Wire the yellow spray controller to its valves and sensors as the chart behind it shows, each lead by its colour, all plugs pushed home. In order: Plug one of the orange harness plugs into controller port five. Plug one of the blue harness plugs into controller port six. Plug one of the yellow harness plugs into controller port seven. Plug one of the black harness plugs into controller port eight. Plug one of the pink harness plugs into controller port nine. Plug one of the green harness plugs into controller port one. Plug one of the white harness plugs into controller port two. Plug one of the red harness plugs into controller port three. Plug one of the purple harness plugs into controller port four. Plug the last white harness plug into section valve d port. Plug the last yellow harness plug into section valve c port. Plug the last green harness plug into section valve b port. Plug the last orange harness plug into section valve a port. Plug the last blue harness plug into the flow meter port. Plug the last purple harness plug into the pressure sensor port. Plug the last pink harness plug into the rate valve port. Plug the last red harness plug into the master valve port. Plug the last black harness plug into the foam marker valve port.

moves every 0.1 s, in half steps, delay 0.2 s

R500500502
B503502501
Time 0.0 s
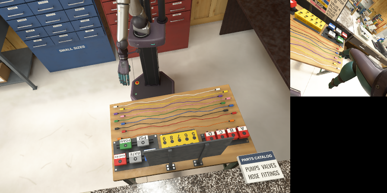C559 R436785462500600500494500400096t515488623i521606624m504606625r487607622l472604602e449661537

B509507504
B518514508
B528522512
R504500496 B537528515
B544534518
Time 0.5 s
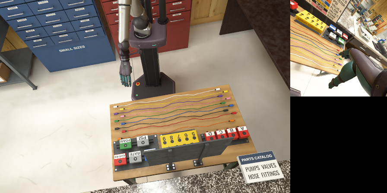C559 R442785455500600500496500400096t515488623i521606624m504606625r487607622l472604602e454661530

B549538520
B553541522
B555542523
B555543523
B553542523
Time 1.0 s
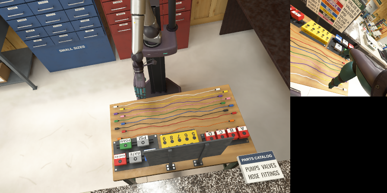C559 R470785427500600500504500400096t515488623i521606624m504606625r487607622l472604602e475661504

B551540522
B546536520
B540531516
B532525513
B524518510
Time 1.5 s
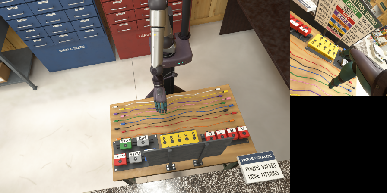C559 R499785402500600500511500401096t515488623i521606624m504606625r487607622l472604602e499660479

B515511506
hold
hold
hold
hold
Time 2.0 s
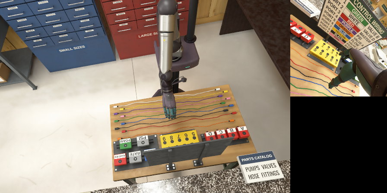C559 R507785396500600500513500401096t515488623i521606624m504606625r487607622l472604602e506660473

hold
hold
hold
hold
hold
Ri499500500m500490500r500497501
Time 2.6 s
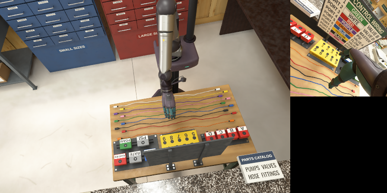C559 R507785396500600500513500401096t515488623i521606624m504606625r487607622l472604602e506661473

Ri497500500m500466493r500476499l501488505
Ri495500500m501445471r501442481l505457504
Ri495500500m502450457r502440455l507437481
Rm502472461r502461450l505449456
Rm501492479l503477458
Rm501497492r501499488
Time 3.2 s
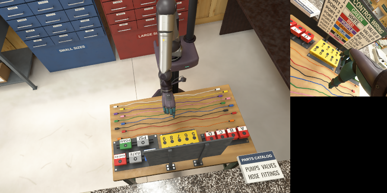C559 R507785396500600500513500401073t515488623i516605624m505547591r489544591l477549597e506661473

Rm500500495l500502493
Rm500500496r501500498l500501496
Rr500500498l500501497
Rr500500496l501500498
hold
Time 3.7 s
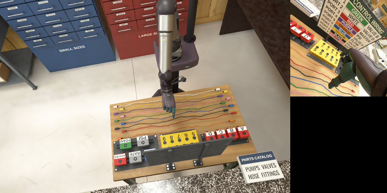C559 R507785396500600500513500401072t515488623i515605624m506543575r490540569l478539561e506661473

Rl500500499
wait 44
R496500502
R490500499500502502500
R482498496498502504500
R471498493497504506500e488502499
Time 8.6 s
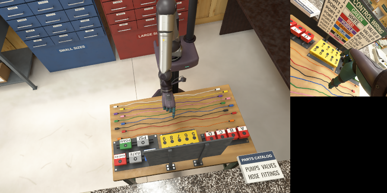C559 R507785396500600500513500401072t515488623i515605624m506543574r490540566l478539560e506661473

R459498492497506508500e482502500
R446498493499508510500e474502499
R436500494499508512500e472502499
R428500497501510514500e470504501
R421502502503510514500e466504503
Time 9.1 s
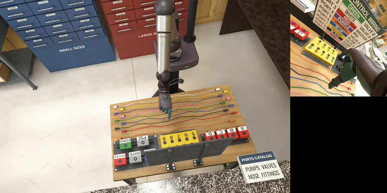C559 R498785395494600499509500400072t515488623i515605624m506543574r490540566l478539560e502661472

R417502508507510515500
R414502514509510513500
R416502520511510511500e457506512
R419502524511508507500e456506516
R427500529514506503500e458506520
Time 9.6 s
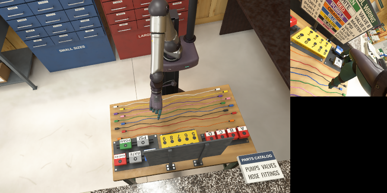C559 R482786396485599504502504400072t515488623i515605624m506543574r490540566l478539560e494662473

R435500532512502497500e455508526
R443496531513498495500e455508530
R451492527509496491500e456508534
R461488524505494488500e458508536
R466484521499492486500e462508538
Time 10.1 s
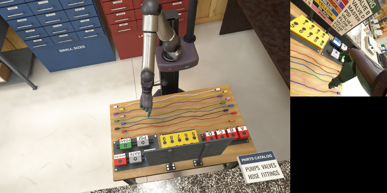C559 R469785402486598513500513401072t515488623i515605624m506543574r490540566l478539560e485664478

R472480515495490485500e466508539
R475478510491490485500e468508539
R480474504489490487500e472508537
R482472500487490489500e476506536
R484472498487492491500e481504532
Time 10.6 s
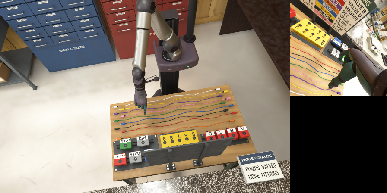C559 R463782404495599510507510401072t515488623i515605624m506543574r490540566l478539560e479665486

R486474499487492493500e485504527
R488478499488494495500
R492484499
R496490500494498497500
hold
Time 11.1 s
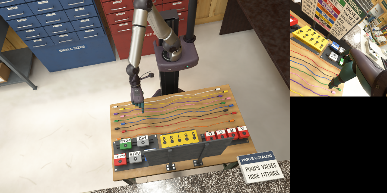C559 R461777403499600501512501401072t515488623i515605624m506543574r490540566l478539560e476666491

hold
hold
hold
hold
hold
R500498502
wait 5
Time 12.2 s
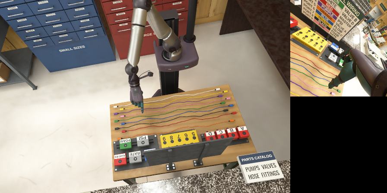C559 R461776403500600500512500401072t515488623i515605624m506543574r490540566l478539560e475666492

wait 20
R481512490501498494500t500509502i500485502
R460526474501496486500t500512502i500483502
R426548453505488468500t500512501i500485501
R402566438509480453500t500511500i500489500
R386580429511474449500t500509500i500489500
R384588428512468455500t500510500i500489500
R390592429509466471500t500510500i500489500
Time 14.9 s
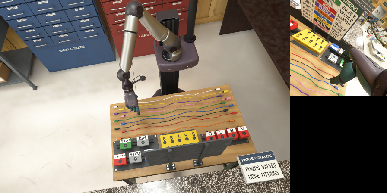C559 R450783396518598503519500402046t515503625i515585626m506543574r490540566l478539560e453682483

R396594432505464488500t500509500i500488500
R402594434497464510500t500509500i500494500
R408594437487464527500t500509500i500494500
R413596441478466542500t500510500i500496500
R421598446469468553500t500503499i500494499
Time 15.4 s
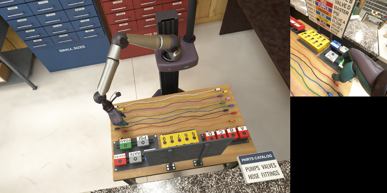C559 R429802382529595514542500409024t515517625i515570626m506543574r490540566l478539560e437713463

R432600455464474557500t501515496i502482495m500500498r500501498l500500498
R445598464465480553500t500505499i500496499m500501500r500501500l501500500
R462588476472488537500t501515496i502488496m500500498r500501498l501500499
R475572484484494523500t499497502i498510503m500500501r500500501l500500501
R485546492
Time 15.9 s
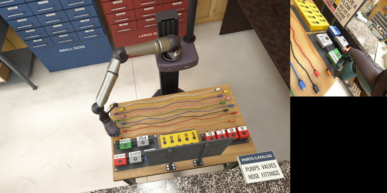C559 R413822371496600497559500419005t516531623i516557623m506544573r490540565l479539559e435727459

hold
Ri500504500
hold
hold
hold
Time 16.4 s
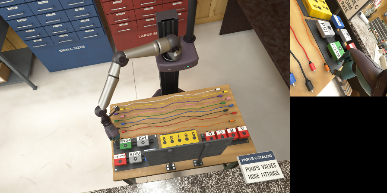C559 R410830370489599492560500420012t515528625i515565625m506544574r490540566l478539559e434732458

hold
hold
R502496502
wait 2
R502498516493502509500
R503502532486502519500
R505510547475506534500
R509518549465506545500
R517530536460508554500
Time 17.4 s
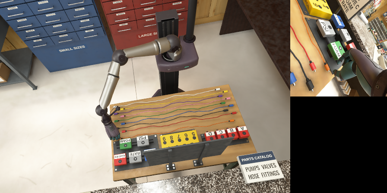C559 R410830372483598488560500420012t515528625i515566625m506544574r490540566l478539559e432729465

R521538514458510558500
R525544494460510558500
R522544484462510555500
R518540482469508545500
R512538483479506534500
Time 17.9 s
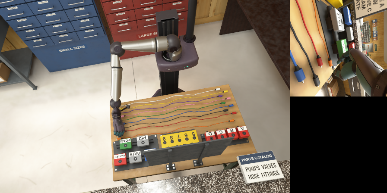C559 R412837375449580467555500416012t515528625i515566625m506544574r490540566l478539559e426741483

R507534489
R505532494493506509500
R506524503498522504500e504522482
R507516507498542502500e506504460
R507510511500558500500e508492438
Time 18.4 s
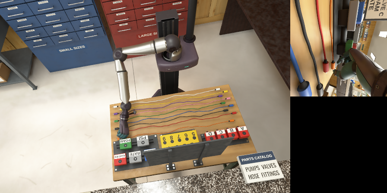C559 R413844372434564461551500414012t515528625i515566625m506543574r490540566l478539559e426757486

R507508515500566500500e511496433
R504508517502570500500m500501501e513504433
R504504517502568500500e517518433
R505502515502550500500
R503504508502530500500
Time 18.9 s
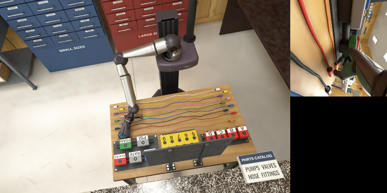C559 R413846375424564488514499401012t515528625i515566625m506544574r490540566l478539559e428757475

R501504506
Rm500499500
Rt502499500
Rt503499500
hold
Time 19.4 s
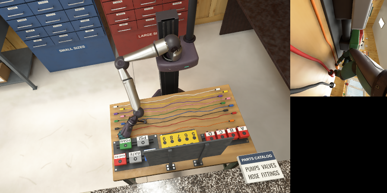C559 R413847377423564502497500400011t513528624i515566625m506544575r490540566l478539559e429759471

R502500502
Rt504498500
Rt502504500i500496500
hold
Ri500496500
Rt501503500i500495500
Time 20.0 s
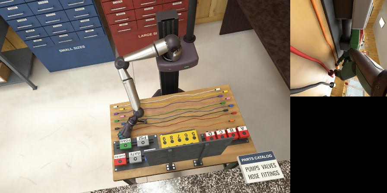C559 R413847377423564503497500400008t514530624i515565625m506543575r490540566l478539559e429758471

Rt501503500
Rt501499500i500499500
Rt501504499i501494498m500500499r500500499l501500499
Rt502510497i502489496m500500497r500500497l501500497
Rt502513496i502487495
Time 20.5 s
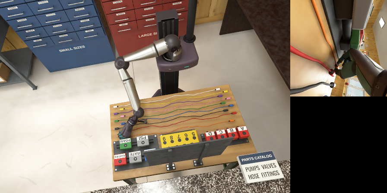C559 R413847377423564502497500400004t514533624i515562626m506543575r490540566l478539559e429759471

Rt502511497i502490497m500500497r500500497
Rt502509497i501492497m500500497r500500497l500500498
Rt501505499i500496499m500500497l500500498
Rt502506498i501495498m500500497r500500497l500500498
Rt502504499i501495499m500500497l500501498
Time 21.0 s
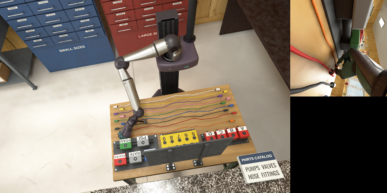C559 R413847377423564502497500400003t514534624i516560625m507543570r491540561l479539556e429759471

Rm500500497r499501498
Rt501505499m500500497
Rt501507498i501493498r500501499l500501498
R502494504t501509497i501491497m500501498r500501498
R505472515t502511497i502490497m500501498
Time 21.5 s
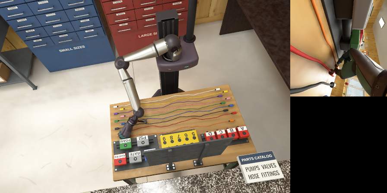C559 R413847377423564502497500400003t514534624i516560625m507544566r490541559l478541553e429759471

R509442527500498498500t501506498i501494498r500501498l500501499e487456529
R528404547499494490500t501504499i500496499r500501499e478416564
R550380563500486478500r500501500l500500501
R581374576501480468500t501505498i500495498m500500501e486370599
R605380579502476460500t501507498i501493498l501499500e498364600
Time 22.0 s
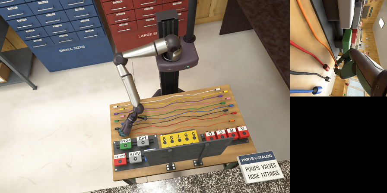C559 R417835383426568500500500400004t515534624i515561625m507545564r490542556l478542551e427748479

R627396575505472454500t501508497i501491497m499500500l501500499e511370590
R638408570507470452500t501510497i502490497m500500499r500500499e523368573
R649424563509468449500t501511497i502489497e533366551
R655436555513468447500t501512497i502488496e544362526
R662446548516466443500r499501499e559354494
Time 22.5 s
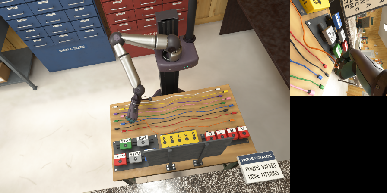C559 R441815396450586490518500402003t515534623i516560625m507545564r490542556l479542551e428722496

R663456542520466444500t502513496i502487495e579340455
R657466534519466446500i502487496m500501499e610326408
R645472522519470450500e646322366
R642476512519472452500e664346347
R648478505523470452500e658390347
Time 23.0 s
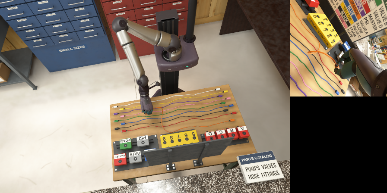C559 R473808405486599495541501409003t514534624i516560625m507545563r490543556l478542551e444691487

R659484500527468450500
R667492496533464451500
R670502485535466453500t502511497i502489496
R670512470537466455500t502512496i502488495
R665522452536468459500t501508498i501492497
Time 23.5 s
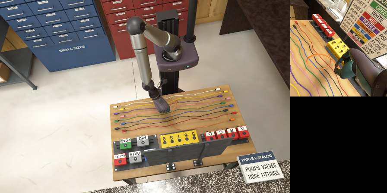C559 R505806405518598513560500420003t514534624i516560625m507546562r490543556l478542551e468679459

R658532431536470463500t501505499i500495499m500499501
R642542407533472467500r500499501l500500501
R618552383531474471500m500499502
R588556366526478476500r500499502e571638370
R554558359520484484500t501507498i501493498r500500501e567640392
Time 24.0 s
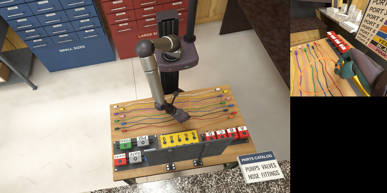C559 R536812391536584541575500434004t514534624i516561626m507544563r490542557l478542552e478696430

R525552366t501509497i501492497r500501500e556626419
R505542388504496496500t502510497i502490497m500501499r500501499l500500499e542604444
R496532419t502511496i502489496
R495530453t502512496i502488496r500500499
R496526480t502513496i502487495
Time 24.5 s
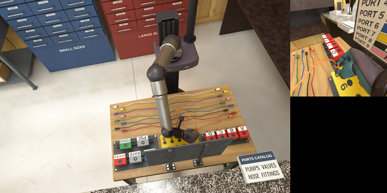C559 R543821367538577552580501440003t514534624i516560625m507545564r490543557l478542551e489720414

Rt502508497i501491497m500500499
Rt501505499i500495499
Rm500499501l501500501
R500500502r500500501
hold
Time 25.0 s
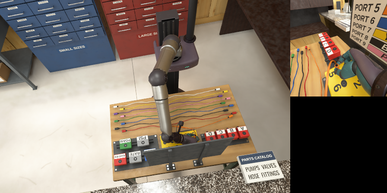C559 R543825364538577551580500440004t514534624i515560626m507545563r490543556l478542551e490724413

hold
hold
hold
R498500502
hold
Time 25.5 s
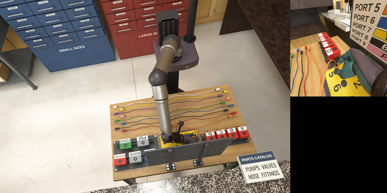C559 R543825364538577551580500440004t514534624i515561626m507544564r490543557l478541552e490724413

hold
R498502502502500500500
R498506502504500500500
R498508502
R498510502
R498508502
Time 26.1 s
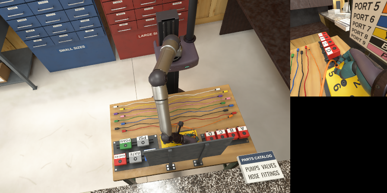C559 R542826364538576552580501440004t514534624i515561626m507544564r490543557l478541552e490725412

R498508502
R500508502
R500510502
R500510504
R500510504
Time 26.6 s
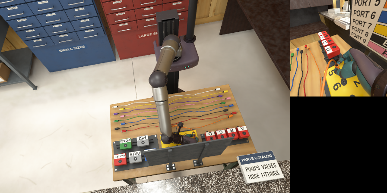C559 R542828364538576553580501440004t514534624i515561626m507544564r490543557l478541552e490727412

Rt501507498i501493498
Rt500508497i501491497
Rt500510497i502490497m499501499r500500499l500500499
Rt500511497i502489496
Rt500512496i502488495
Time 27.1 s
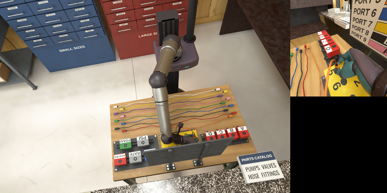C559 R542829364538576553580501440003t515534624i516560625m507544564r490543557l478541552e490728412

Rt500513496i502487495
hold
Rr500501499
hold
R500502504t501520492i503480492
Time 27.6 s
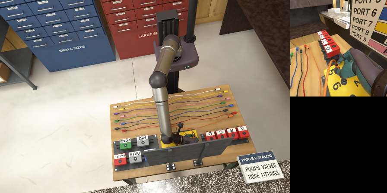C559 R542829364538576553580501440003t515534624i516560625m506545563r490543556l478541551e490728412

R500506504t502528488i505473488
R498510504t502528487i505472487
R498514504
R497516506
R497518506t502527488
R499520506500500500500
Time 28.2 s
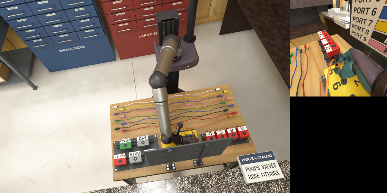C559 R542830364538576553580501440002t515536623i517560625m506545563r490543556l478541551e490729411

R499522506
R499522506
R499516506
hold
hold
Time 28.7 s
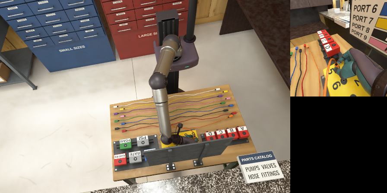C559 R542831364539576552580501440002t517536623i517560625m506545563r490543556l478541551e490731411

Rt502527488
R497510506t501514495i502485494
R499504506t499500500i500499500
R500500504t499498500i499502500
R499496506t499496500i499504500
R500492504t499494500i499505500m500500502r500499502l500499501
Rt499493501i499505500m500499506r500498506l501497503
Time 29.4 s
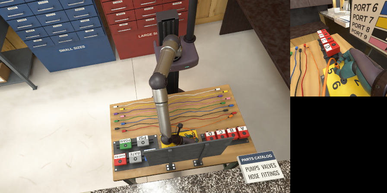C559 R542832364538576553580501440006t517533623i517563625m506545563r490543556l478541551e490730411

Rt499495501i499503500m500500506r500499504l501498505
Rm500500503r500497504
Ri499499500m500498504r500498504l500500502
Rm500499504l500500502
R498498500t500502500i500499500m500499505r500500504l500500504
